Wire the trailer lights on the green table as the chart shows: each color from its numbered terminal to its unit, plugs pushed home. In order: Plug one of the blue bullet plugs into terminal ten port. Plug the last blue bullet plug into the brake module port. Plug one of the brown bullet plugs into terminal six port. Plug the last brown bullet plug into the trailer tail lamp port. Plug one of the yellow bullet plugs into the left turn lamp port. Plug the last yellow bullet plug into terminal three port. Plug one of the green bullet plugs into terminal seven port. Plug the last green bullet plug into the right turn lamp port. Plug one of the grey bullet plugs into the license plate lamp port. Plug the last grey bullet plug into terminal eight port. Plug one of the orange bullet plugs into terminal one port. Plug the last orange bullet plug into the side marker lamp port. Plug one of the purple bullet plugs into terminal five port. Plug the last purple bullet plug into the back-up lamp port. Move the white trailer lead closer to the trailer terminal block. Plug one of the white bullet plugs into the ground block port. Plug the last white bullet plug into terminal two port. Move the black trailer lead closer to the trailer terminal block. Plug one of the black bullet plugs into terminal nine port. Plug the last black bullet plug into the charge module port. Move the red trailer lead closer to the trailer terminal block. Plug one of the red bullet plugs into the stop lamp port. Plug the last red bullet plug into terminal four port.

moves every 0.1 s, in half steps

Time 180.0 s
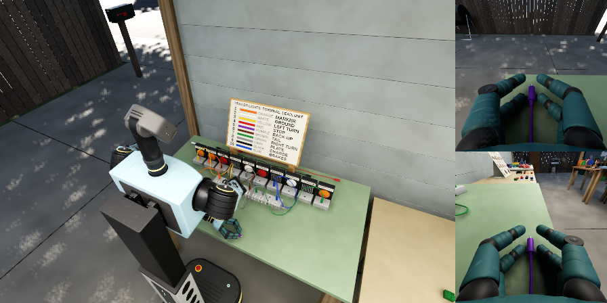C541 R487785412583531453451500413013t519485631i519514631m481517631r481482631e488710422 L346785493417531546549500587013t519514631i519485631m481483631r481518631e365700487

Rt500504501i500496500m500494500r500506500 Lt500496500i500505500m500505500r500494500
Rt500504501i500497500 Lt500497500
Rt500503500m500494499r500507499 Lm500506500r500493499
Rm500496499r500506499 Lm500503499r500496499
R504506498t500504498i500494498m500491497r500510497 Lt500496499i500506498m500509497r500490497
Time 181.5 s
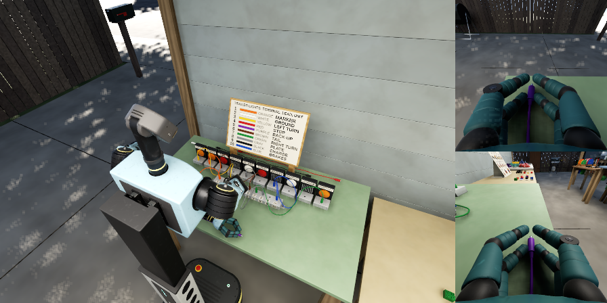C541 R487783412583531453451500413004t519490631i519510631m481512632r481488632e490709423 L347783493417532546549500587003t519510631i519490631m481486633r481512632e364698487

R501488496m500488495 Lm500505498r500492497
Rm500488495r500510496 L500494497502498501500m500506498r500492497
Rm500488495r500511495 Lm500507497
Rr500512495 Lm500508497r500492497
Rm500487494 Lm500509496r500492496
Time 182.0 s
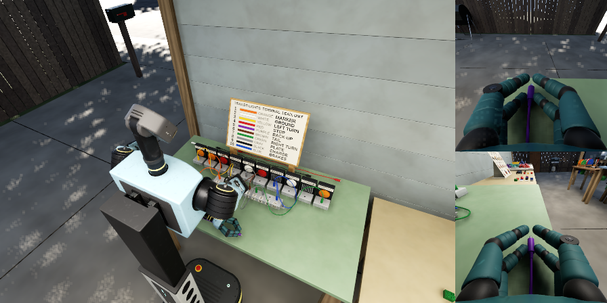C541 R487782412583531453451500413004t519490631i519510631m481512632r481488632e491708424 L347782493417531546548500588003t519510631i519490631m481486633r481511632e363697488

Rr500512495
Rr500513495 Lm500509496
R501502496m500487494r500513494 Lm500510496r500491496
Rr500514494 Lm500510496r500491496
Rm500486493 Lm500511495
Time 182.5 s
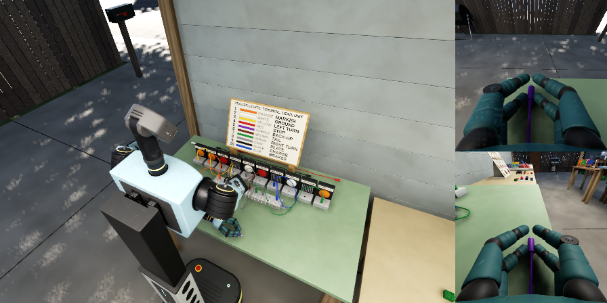C541 R487782412583531453451500413004t519490631i519510631m481512632r481488632e490708423 L347782493417531546548500588003t519510631i519490631m481487632r481512632e363697488

Rr500514494 Lr500490495
Rr500515493 Lm500511495
Lm500511495r500489495
Rm500485493r500516493 Lm500512495
R503490500502500501500 L509490495500500497500r500488495
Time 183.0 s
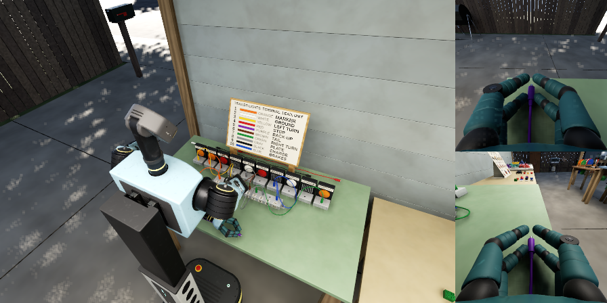C541 R487782412583531453451500413004t519490631i519510631m481512631r481488632e490708423 L347782493417531546548500588003t519510631i519490631m481488631r481512631e363697488

R506470505505502507500r500516493 L527474489499500494500m500513495
R524452509511502514500m500484493 L556460481496498489500
R550442512518504525500 L587452475494496482500r500487495
R571440511525506533500m500483492r500517492 L611452471492494475500m500514495
R581440512527508537500 L623452469491492470500
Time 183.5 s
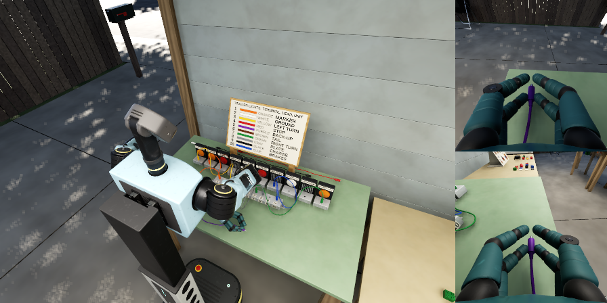C541 R495773414576548456449502414004t519490631i519510631m481512631r481488631e505697427 L361775489420542543546498589003t519510631i519490631m481488631r481512631e364693490

R582442510528508538500 L627454467491492467500r500486495
R582444510527508537500m500482492r500518492 L627456467489492466500m500514494
R578446509527508537500 L626458466489492466500m500515494r500485494
R576452508528506538500 L626460466488492467500
R572458507528506538500e607426378 L627460467488492467500r500484494e555478514
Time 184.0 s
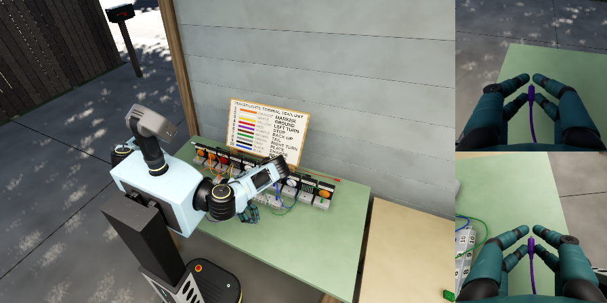C541 R511763417557575466444504417004t519490631i519510631m481512631r481488631e532675416 L387766483430563534540494591003t519510631i519490631m481488632r481512632e369689493

R569464504528506538500m500481491r500519491e597450355 L629460465489490466500m500515493r500484493e563472515
R562470504529508537500e581470337 L629462465489490463500m500516493e567462516
R560476502529508537500e561484330 L628464463487490461500r500483493e562462512
R554480503529506537500m500480491r500520491e541494329 L627468464487490459500e553470507
R551484500529506537500e520504336 L626472463486490457500r500483492
